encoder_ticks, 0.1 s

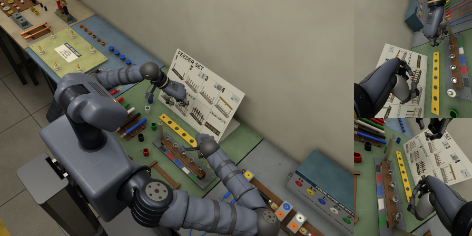R joints 68 52 -90 126 50 -52 33, 430 -92 918, 1 0 -100, 65 76 1, 1, tips 18 35 106, 19 57 108, 7 45 65, -10 42 58, -22 41 52. L joints 48 39 -42 121 59 -84 3, 482 105 1017, 10 7 -99, -57 82 0, 9, tips 17 -30 106, 18 -64 108, 6 -43 74, -10 -40 66, -22 -39 59. Torso joints 729. Base. Camera -94 -491 2027, 42 43 -80, 72 -70 0
2827,2641,1029,3481,2613,1459,2426,1,18,35,106,19,57,108,7,45,65,-10,42,58,-22,41,52,2597,2489,1565,3426,2723,1094,2086,9,17,-30,106,18,-64,108,6,-43,74,-10,-40,66,-22,-39,59,729,0,0,2048

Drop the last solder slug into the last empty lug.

2797,2633,1007,3480,2593,1489,2386,0,18,38,105,19,53,106,7,45,65,-10,42,58,-21,41,52,2597,2488,1565,3426,2722,1095,2086,10,17,-30,106,18,-65,107,6,-44,74,-10,-40,66,-21,-39,59,729,0,0,2048
